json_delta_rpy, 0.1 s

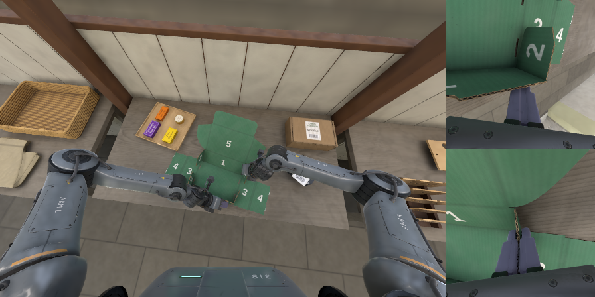R 385 -122 67, 17 15 -97, -13 -98 -18, 7. L 225 -10 68, -14 -61 -78, -31 -72 62, 0. Base. Head 0 69. Camera 216 0 841, 36 0 -93, 0 -100 0

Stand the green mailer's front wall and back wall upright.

{"right": {"position": {"x": -4.4, "y": 1.7, "z": -0.7}, "rotation": {"roll": -1.5, "pitch": -3.9, "yaw": -0.4}, "grip": 0.00}}
